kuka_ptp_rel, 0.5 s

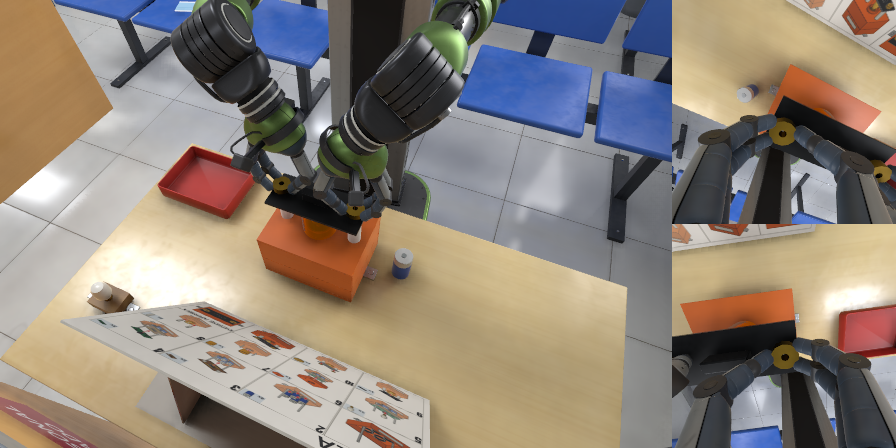R joints -18 7 92 33 -81 118, 500 -29 190, 0 -4 -100, -17 -98 4, 19, tips 0 -19 144, 12 18 146, -12 16 145. L joints -9 7 92 35 -85 112, 519 95 191, -1 4 -100, 21 -98 -4, 19, tips 0 19 144, 12 -16 145, -12 -19 146. Torso joints 806. Base. Camera 888 181 693, -54 -17 -82, -28 96 -2

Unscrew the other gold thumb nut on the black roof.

R: PTP_REL {A1 -0.55, A2 6.39, A3 -8.49, A4 -0.26, A5 -21.43, A6 -31.38}
R: GRIP(4.3)
L: PTP_REL {A1 -5.00, A2 -3.47, A3 4.19, A4 -23.34, A5 14.25, A6 42.71}
L: GRIP(3.9)
L: SET_thumb({thumb_x 0.0, thumb_y -2.5, thumb_z -1.9})
L: SET_index({index_x 0.0, index_y 2.3, index_z -0.6})
L: SET_middle({middle_x 0.0, middle_y 2.2, middle_z -1.0})
